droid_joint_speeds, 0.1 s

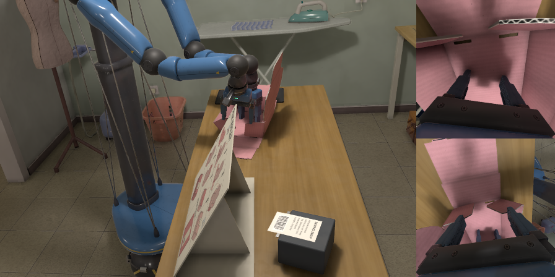R joints -18 38 57 12 -103 -92, 580 -9 90, -18 15 -97, -92 -37 11, 93. L joints -8 17 80 4 -96 -80, 531 136 16, 1 -6 -100, 100 4 0, 66. Torso joints 770. Base. Camera 1403 -1095 749, -59 65 -48, 77 63 -10

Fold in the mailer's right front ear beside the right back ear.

[-0.04, -0.08, 0.11, -0.01, 0.08, 0.05, 0.24, -0.01, -0.02, 0.05, 0.00, -0.02, 0.01, 0.29, -0.001, 0.000, 0.000, 0.00]
